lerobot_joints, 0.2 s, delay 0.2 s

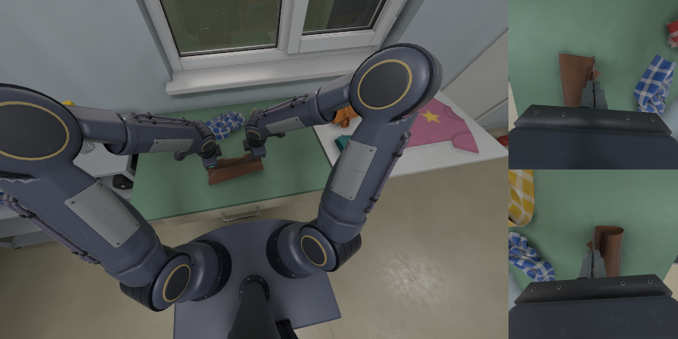R joints -17 31 6 114 -45 37 -40, 445 -84 849, 25 3 -97, -96 -11 -25, 2. L joints -25 30 -1 116 -44 37 -25, 432 89 849, 25 3 -97, 96 12 25, 2. Torso joints 435. Base. Head -10 60. Camera 38 -12 1432, 49 -9 -87, -18 -98 0
{"right_j1.pos": -16.9, "right_j2.pos": 31.0, "right_j3.pos": 6.2, "right_j4.pos": 113.7, "right_j5.pos": -45.2, "right_j6.pos": 37.2, "right_j7.pos": -40.2, "right_grip.pos": 2, "left_j1.pos": -24.8, "left_j2.pos": 30.1, "left_j3.pos": -1.1, "left_j4.pos": 115.9, "left_j5.pos": -44.4, "left_j6.pos": 37.3, "left_j7.pos": -25.1, "left_grip.pos": 2, "t1.pos": 435.3, "forward.pos": 0.0, "left.pos": 0.0, "turn_left.pos": 0.0, "pan.pos": -10.2, "tilt.pos": 60.2}

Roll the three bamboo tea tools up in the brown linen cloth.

{"right_j1.pos": -24.2, "right_j2.pos": 27.6, "right_j3.pos": -0.4, "right_j4.pos": 124.0, "right_j5.pos": -56.9, "right_j6.pos": 28.5, "right_j7.pos": -25.4, "right_grip.pos": 3, "left_j1.pos": -34.1, "left_j2.pos": 28.3, "left_j3.pos": -7.4, "left_j4.pos": 125.2, "left_j5.pos": -56.1, "left_j6.pos": 30.5, "left_j7.pos": -8.5, "left_grip.pos": 3, "t1.pos": 435.3, "forward.pos": 0.0, "left.pos": -0.1, "turn_left.pos": 0.0, "pan.pos": -10.2, "tilt.pos": 60.2}
